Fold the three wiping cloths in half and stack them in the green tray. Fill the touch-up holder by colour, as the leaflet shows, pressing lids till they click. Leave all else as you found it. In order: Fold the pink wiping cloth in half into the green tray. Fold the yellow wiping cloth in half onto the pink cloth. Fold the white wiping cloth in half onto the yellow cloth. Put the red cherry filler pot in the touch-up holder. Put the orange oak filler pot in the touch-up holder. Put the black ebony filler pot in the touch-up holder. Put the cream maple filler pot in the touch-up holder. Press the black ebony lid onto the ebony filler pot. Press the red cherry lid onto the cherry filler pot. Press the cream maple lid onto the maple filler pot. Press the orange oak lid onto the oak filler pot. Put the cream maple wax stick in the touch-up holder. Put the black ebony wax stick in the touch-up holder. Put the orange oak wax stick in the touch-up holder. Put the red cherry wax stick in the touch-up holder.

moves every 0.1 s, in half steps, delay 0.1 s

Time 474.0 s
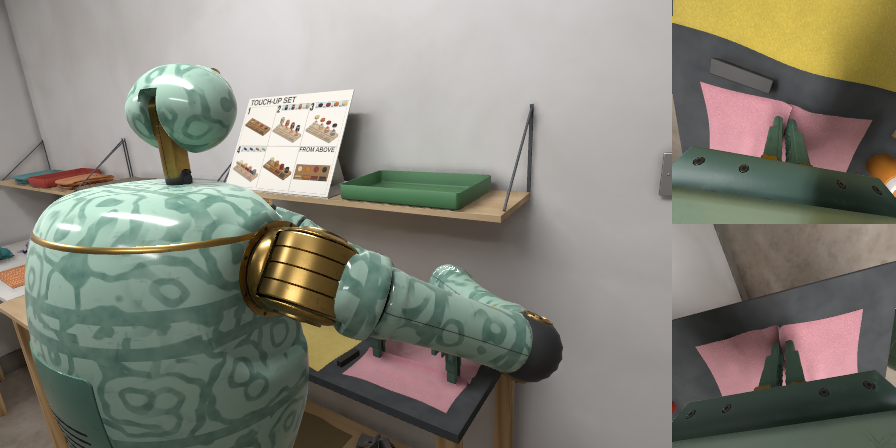C517 R549652451500600500439500421005e557588380 L513652480500600500562500579007e450566496

R504506500 L500504502
hold
hold
hold
L502506502
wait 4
L500504502
hold
L502506502500500500495
R502504500
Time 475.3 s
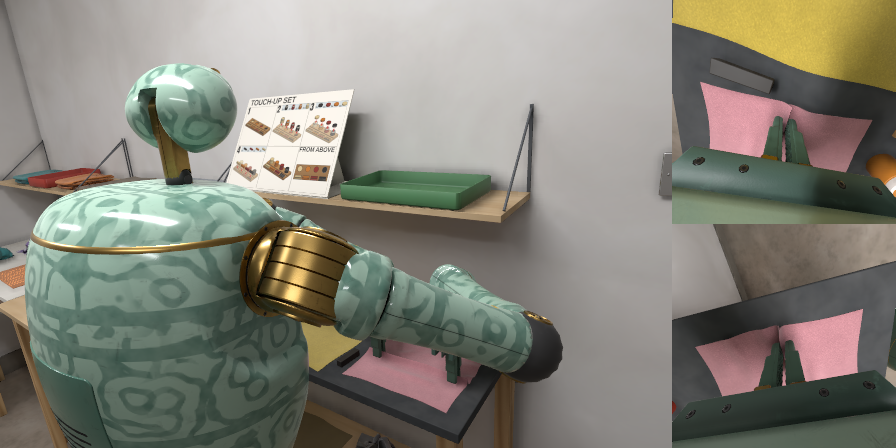C517 R549652451499600500439500421005e557588380 L513652480500600500562500579007e450566496

hold
L500504504
R504506500
hold
L502506504
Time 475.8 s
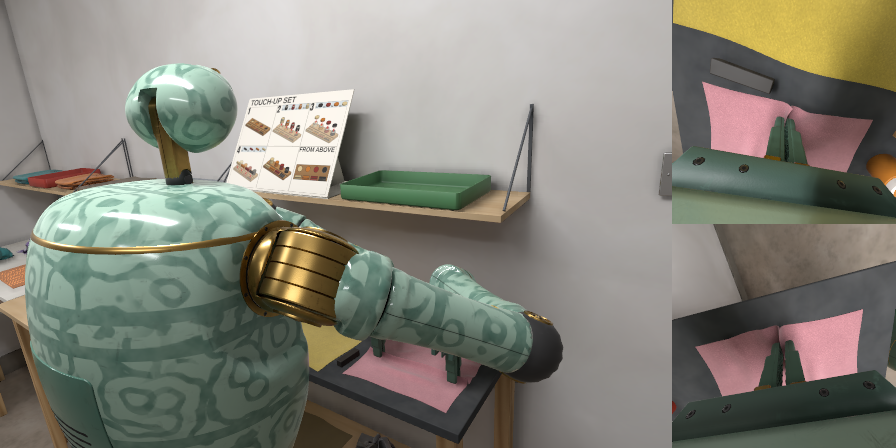C517 R549652451499600500439500421005e557588380 L513652480500600499562500579002e450566496

hold
hold
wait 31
R502506500500500498507
hold
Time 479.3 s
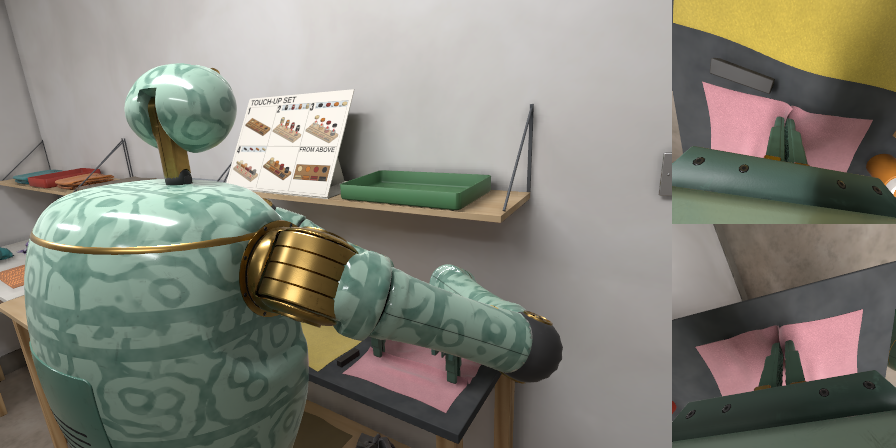C517 R549652451499600500439500421005e557588380 L513652480500600499562500579002e450566496

R502506500
hold
R502506500498500500494
R502506500498500500494
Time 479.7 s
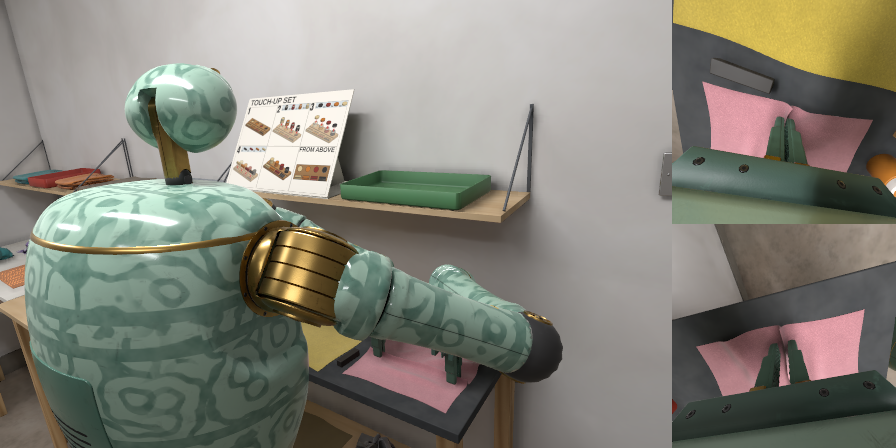C517 R549652451500600500439500421010e557588380 L513652480500600499562500579002e450566496

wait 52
L502504504
R502504500 L502502504
R502502500 L500500504
L500500502
hold
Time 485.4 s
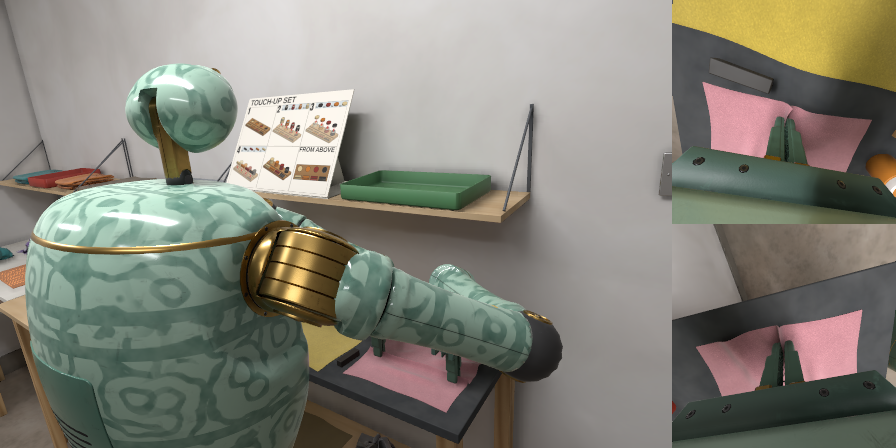C517 R549652451500600500439500421004e557587380 L513652480500600499562500579002e450566496

hold
R502498500 L500496500
R502494500 L500492500
R500488500502500500495 L500488500
R498484500 L500484500
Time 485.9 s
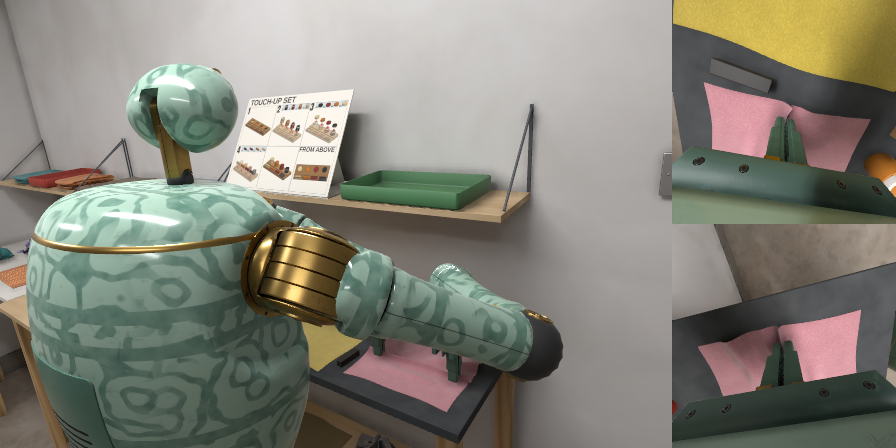C517 R550651452500600499439500421003e557587380 L514651480500600500562500579002e450565496

R498480500500500500500 L498480500
R500478500 L498478500
R500476500 L498478500
R500478498 L500478500
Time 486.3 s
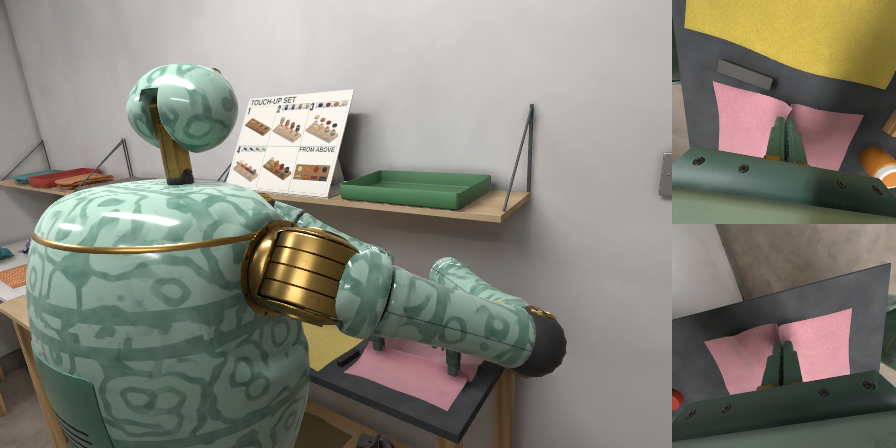C517 R550647452500600500439500421002e558585380 L513647480500600500562500579002e450563497

R500486498 L500486498
hold
hold
hold
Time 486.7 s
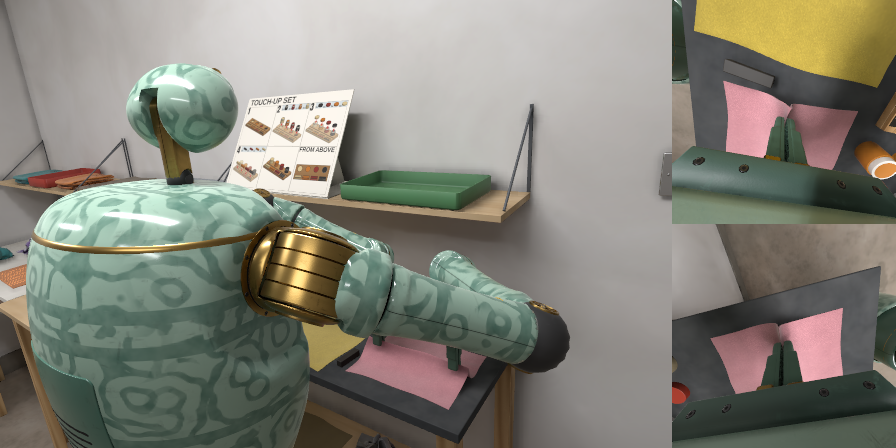C517 R550645451500600500439500421002e558584379 L514644480500600500562500579002e449561498

R498484500502500498500 L498484500502500500500
R496466498 L496468498504500498500
R494448495504500496500 L494448495506500497500
R494436495507500495500 L493436493507500495500
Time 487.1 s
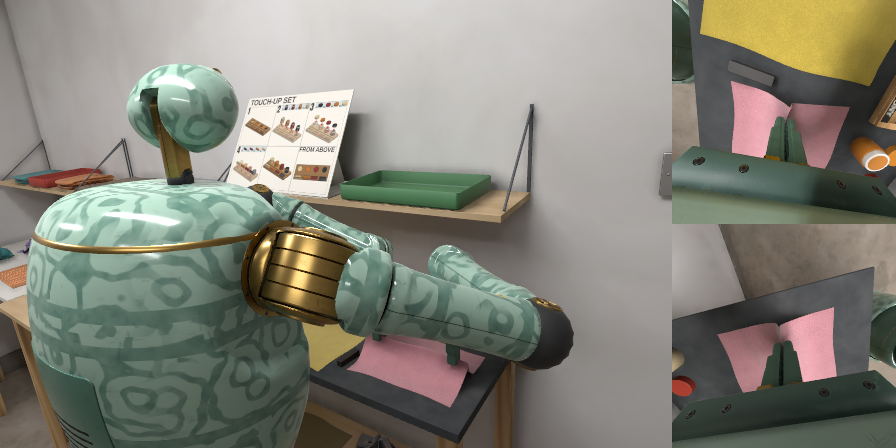C517 R549640451501600501439502421002e559582379 L513640480501600502562498579002e449558498

R494430495511500493500 L491430493509500493500
R494430495513500491500 L490432495513500491500
R492434497517500487500 L492436497517500487500e492432501
R492438501520500484500 L494440499522500484500
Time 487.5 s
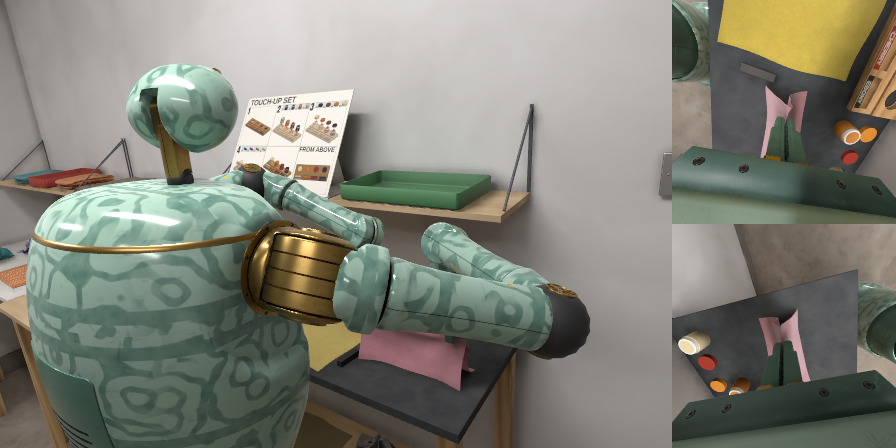C517 R548626450507599510439512422002e562576375 L512626479508599510561487578002e446546501

R494442503524500480500 L492442501524500482500
R494442503524502480500 L492442503524500482500
R493442505524502480500 L493442505526500482500
R495442510524500480500 L495442508526500482500
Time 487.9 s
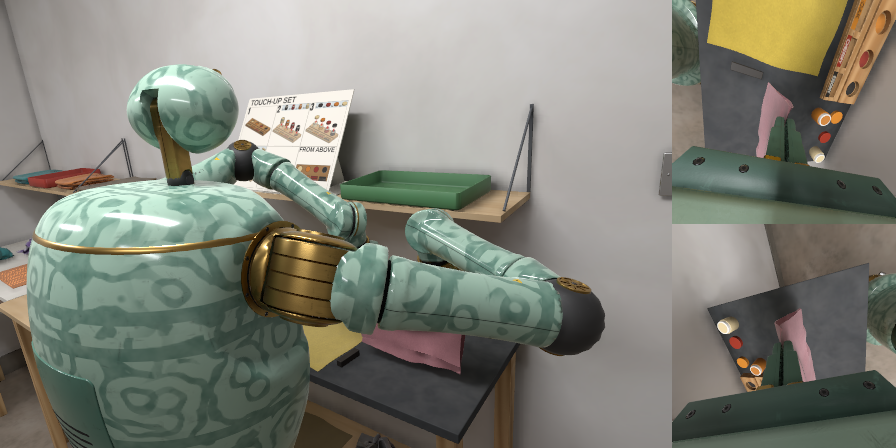C517 R547613451521594526441533426002e564572370 L510613479521594527558466574002e444532500

R497442512524500480500 L497442512526500480500
R497440514524500480500 L497440514524500480500
R497438516526500480500 L497440516524500482500
R497438516526500480500 L499438516526500482500
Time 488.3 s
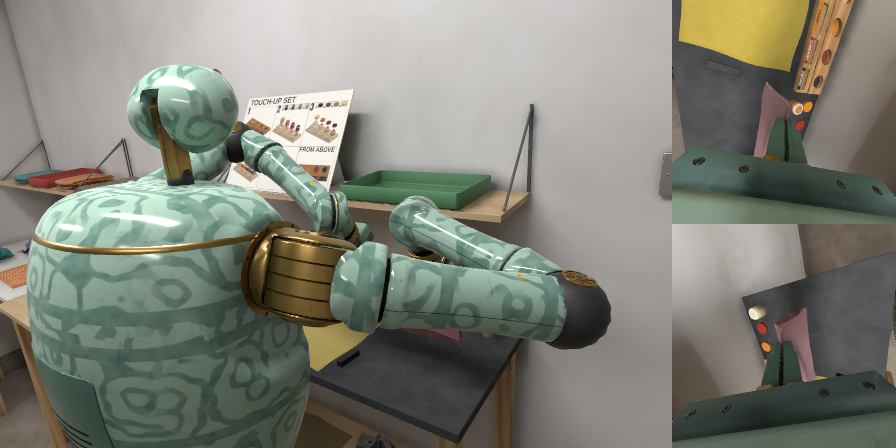C517 R546601454534584542448554434002e564569369 L510601482534584543552446566002e442521497

R499440516524500480500 L498438518526500480500
R498436518524500480500 L498436518524500480500
R496432520522500482500 L494434518522500484500
R492430517519500486500 L492430517519500486500
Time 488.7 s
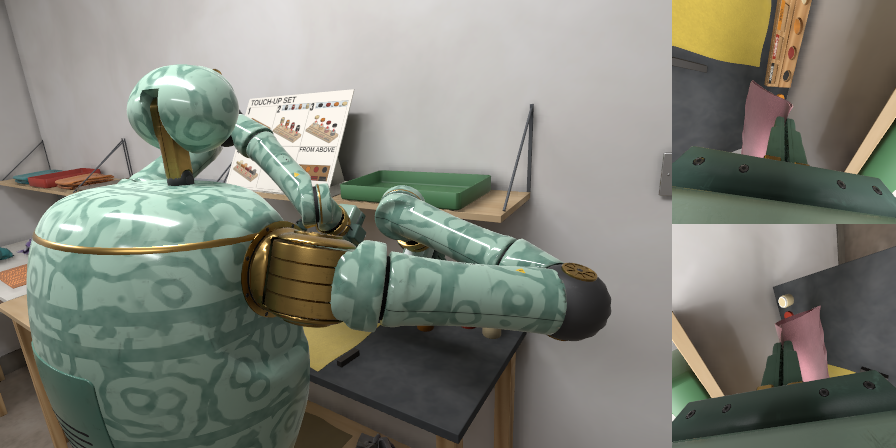C517 R546588457544570556457572445002e565567370 L509588485544570556543428555002e438511494

R493428515515500487500 L492428517517500487500
R492426517513500489500 L492426517515500489500
R492426517511500491500 L493426515513500491500
R490426517511500491500 L493426515511498491500
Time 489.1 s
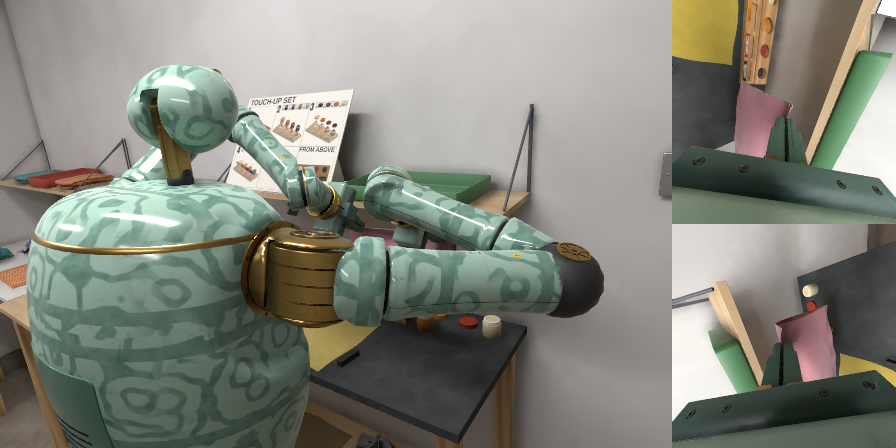C517 R544573461550559563463581454002e565562375 L508572489550559564537419546002e432503491

R491426515513500491500 L493426515511498491500
R493426515513500491500 L493426515511500493500
R495426516509500493500 L493426515508500495500
R493426515507500495500 L495426516507500495500
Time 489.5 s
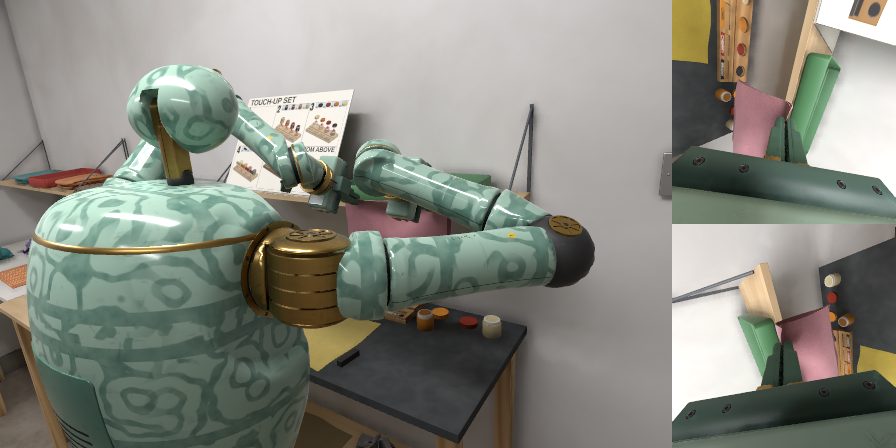C517 R543557464553551568469586460002e565555381 L506557492553551568532414540002e424496490

R493428515e496460526 L495428516504500496500
R493428515504500498500e491462529 L495428514504500496500
R495428516504500498500 L495430516
R499428516504500496500 L499430516504500496500
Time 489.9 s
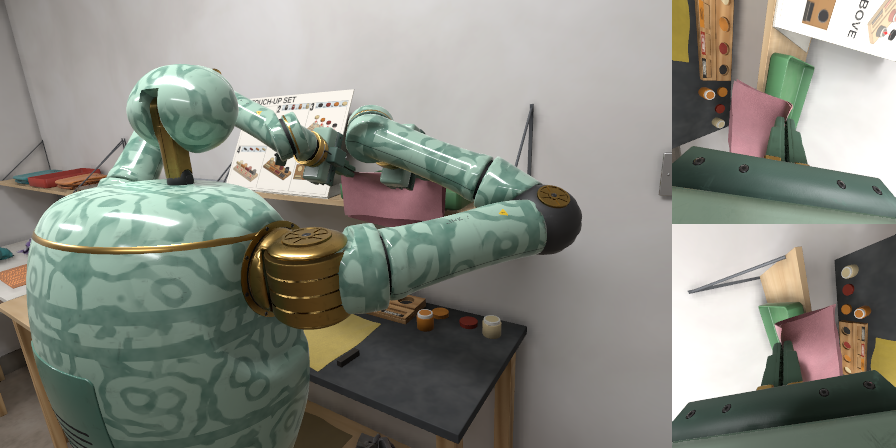C517 R541542468554548569470588463002e564546387 L505542496554547569529412537002e416492490

R504432520 L504432520
R510434525 L510432527
R519444534 L517442536502500498500
R525452540 L522452542
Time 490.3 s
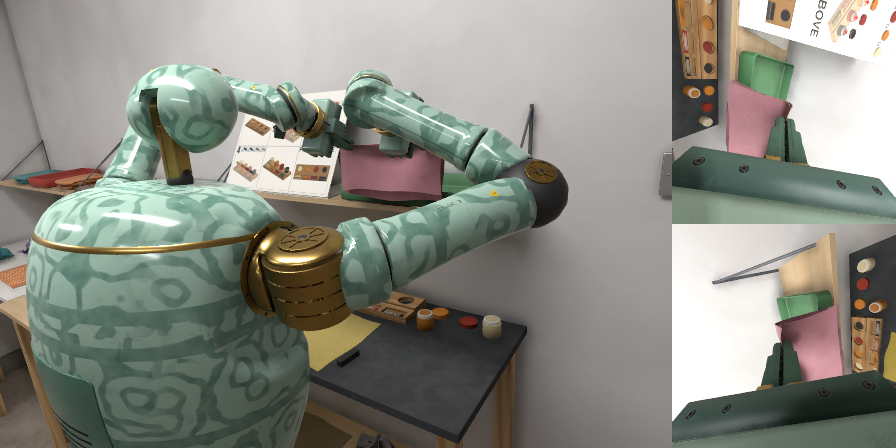C517 R543528473555546570471589464002e562538392 L506527501555546570529411536002e411491490

R523466536 L521466536
R516478523 L516478525
R507490511 L507488511
Re499508506
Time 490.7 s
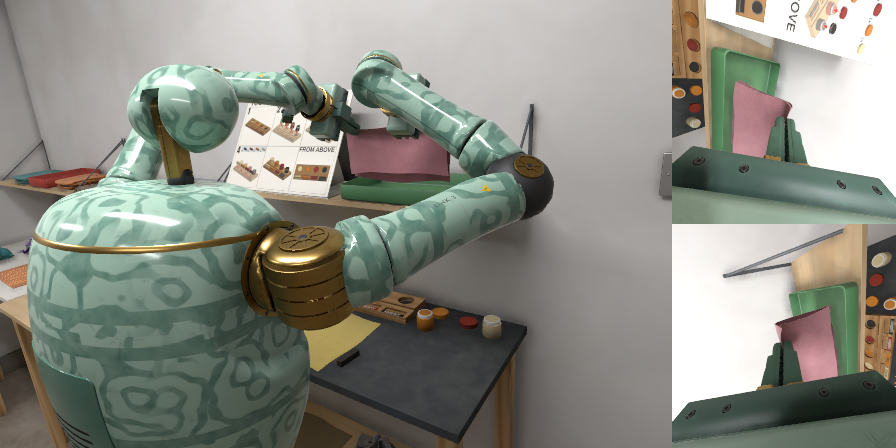C517 R547521479555546570471589464002e559536398 L510521508555545570528411535002e412493493

hold
hold
hold
hold
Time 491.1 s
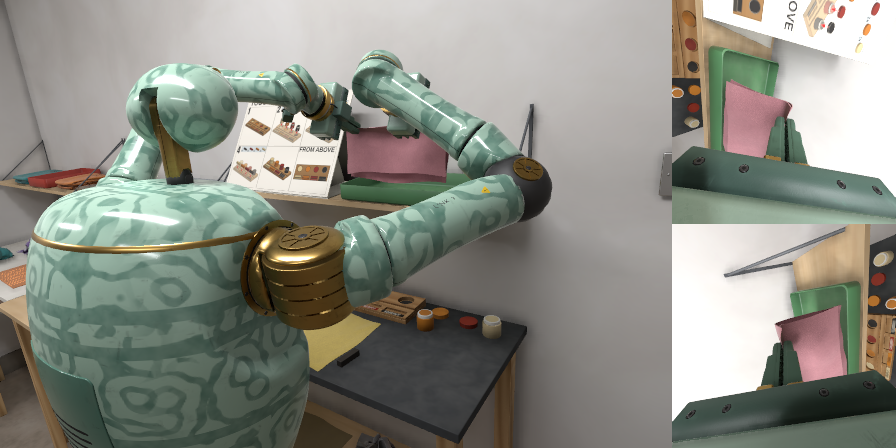C517 R547521480555546570472589464002e559537399 L510521508555545571528411535002e412493493

hold
hold
hold
hold
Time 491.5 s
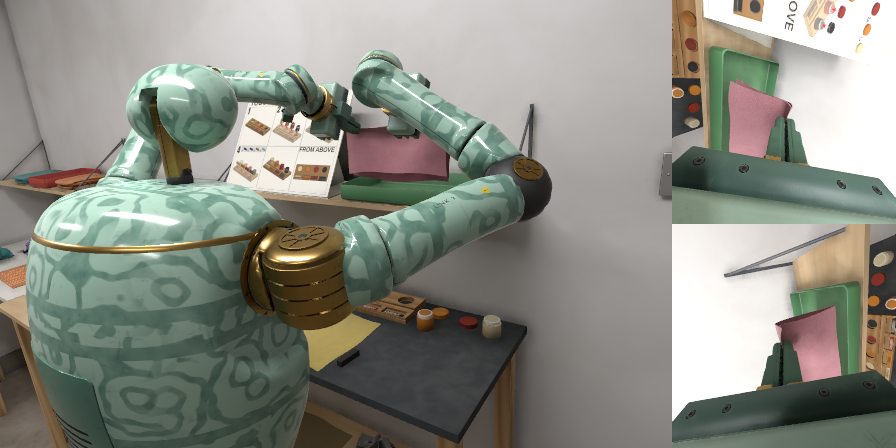C517 R547521480555546570472589464002e559537399 L510521507555545570528411535002e412493493

hold
hold
hold
hold
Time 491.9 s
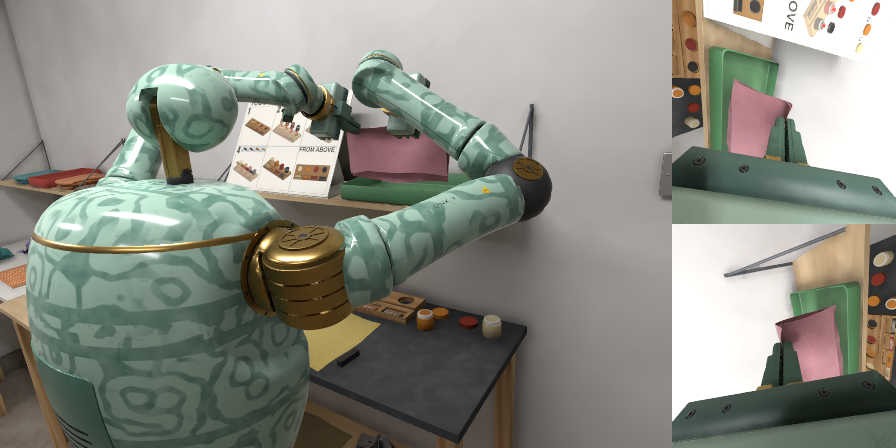C517 R547521480555546570472589464002e559537399 L510521507555545570528411535002e412493493

hold
hold
hold
hold
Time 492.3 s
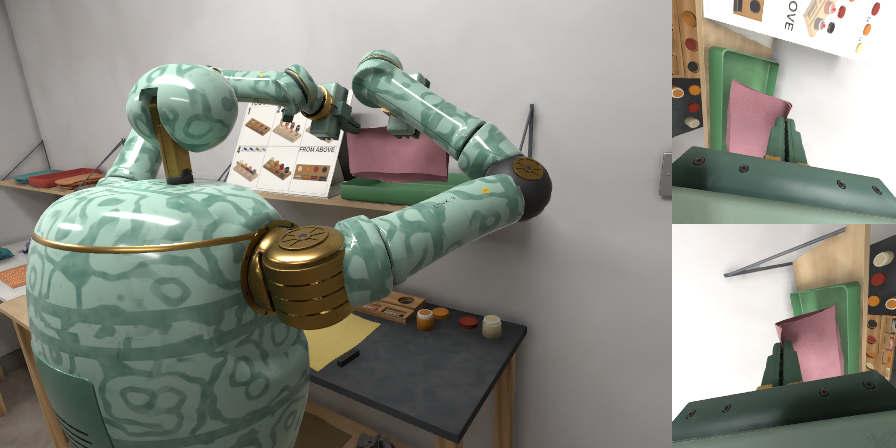C517 R547521480555546570472589464002e559537399 L510521507555545570528411535002e412493493

hold
hold
hold
hold
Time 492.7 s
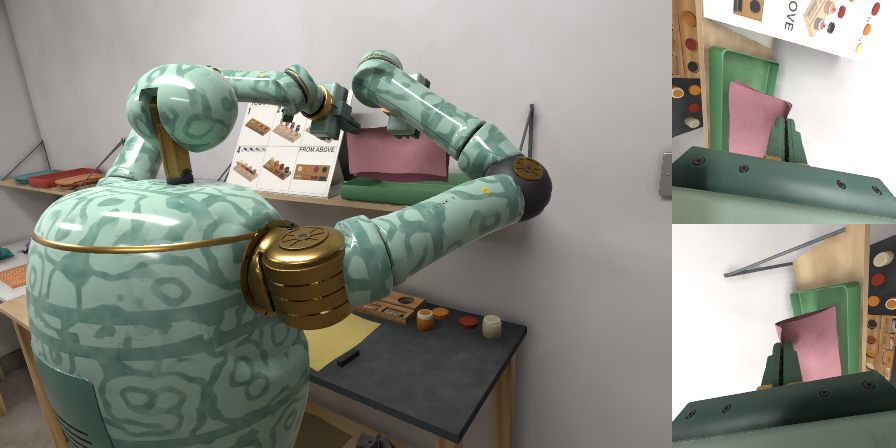C517 R547521480555546570472589464002e559537399 L510521507555545570528411535002e412493493

hold
hold
R505500508 L505498508
R514500519 L514500519
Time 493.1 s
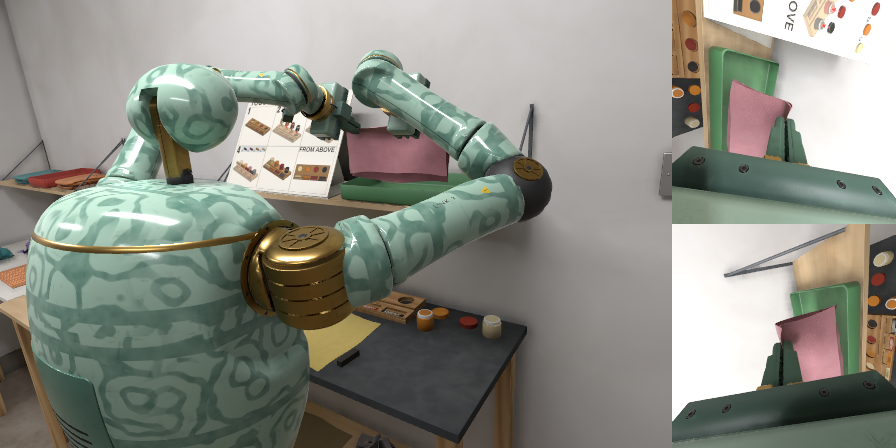C517 R547521480555546570472589464002e559537399 L510521507555545570528411535002e412493493

R523502530 L523502532
R531504539 L529502541
R532504543 L532504543
R533504541 L533504541
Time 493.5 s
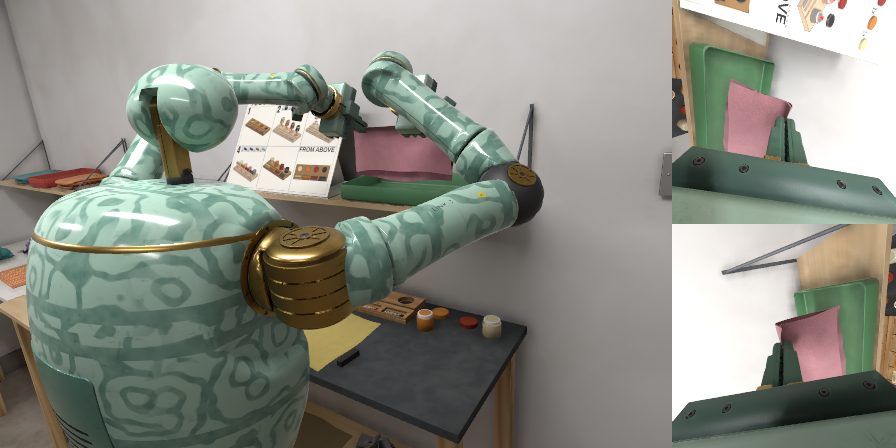C517 R552522487555546570471589464002e558540402 L516521515555545570528411536002e415496495

R533506541 L533506541
R533508541 L532506543
R533512541 L530510543
R533516541 L531514541
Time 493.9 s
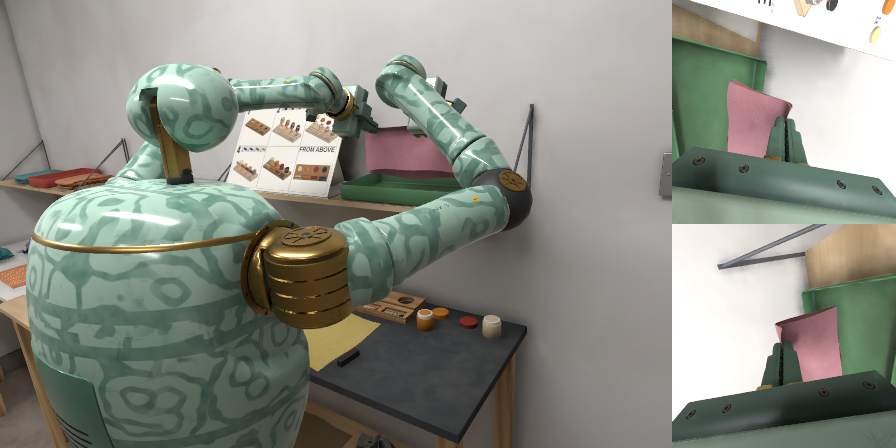C517 R559523496555546570471589464002e556543407 L523523524555545570528411536002e421501498

R531518539 L531518539
R531522537 L531520539
R531524537 L531522537
R531524537 L529522537
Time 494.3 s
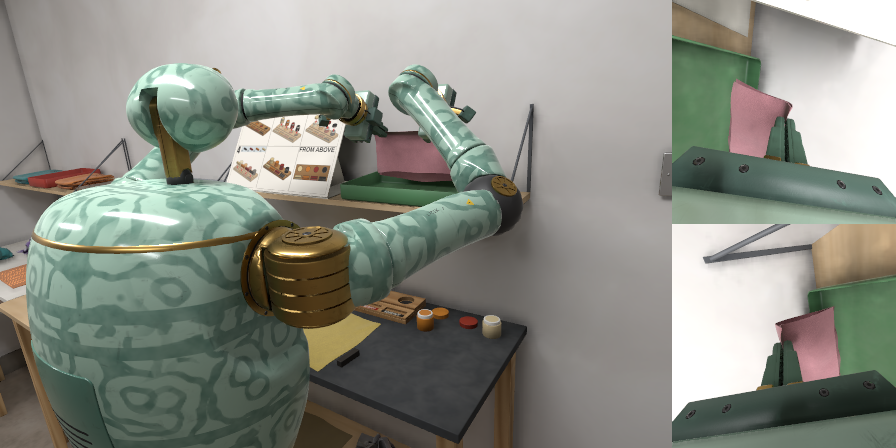C517 R566528505555546570472589464002e555546410 L530527533555545570528411536002e427507499

R531524537 L529522537
R527526535 L527524535
R522522526 L520520526
R513514515 L513514517
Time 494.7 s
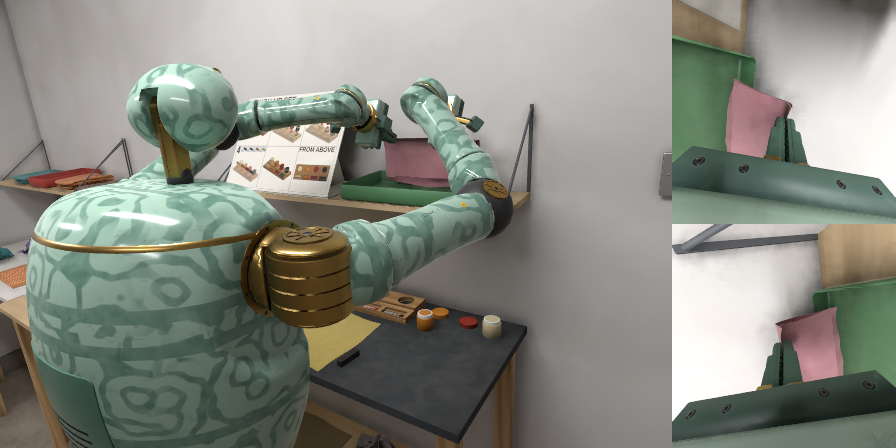C517 R572533513555546570472589464002e553548414 L536533541555545570528411536002e433514500

R505504507 L505504507
R500500500 L500500500500500500500
R497502494498500500500 L496502496
R493508489496500502500 L493508491498500502500
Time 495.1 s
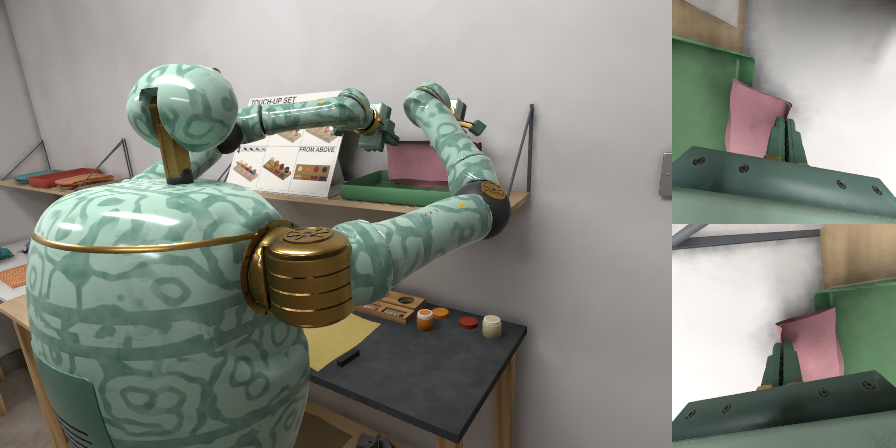C517 R573534514555545570472589465002e552549415 L537534542555545570528411536002e435516500

R489514487496500504500 L489512487496500504500e492490499
R485516483496500504500 L485516485495500506500
R486516481493500505500 L484518480493500505500
R484516480493500505500 L482518480492500505500
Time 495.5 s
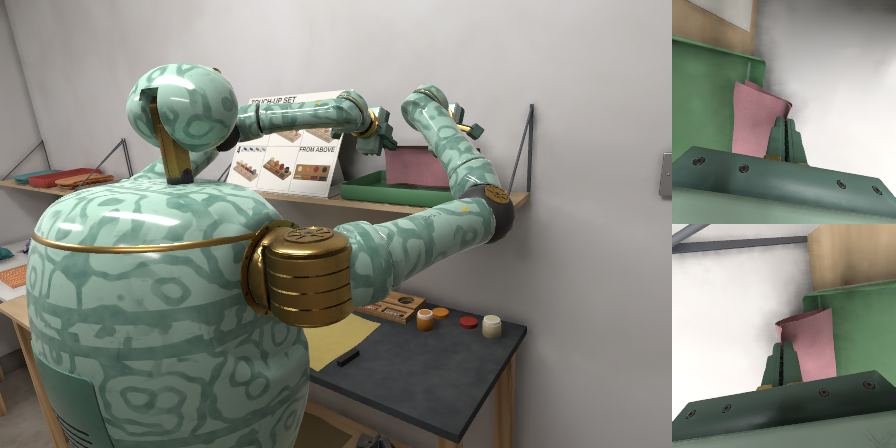C517 R571537511554549569470587462002e553550414 L535537540554549569531413538002e433514500

R484516480492500505500 L482516480492500505500
R484516478491500507500 L482516478491500507500
R484516478491500507500 L484514478491498507500
R484516478489502507500 L484516478491498509500
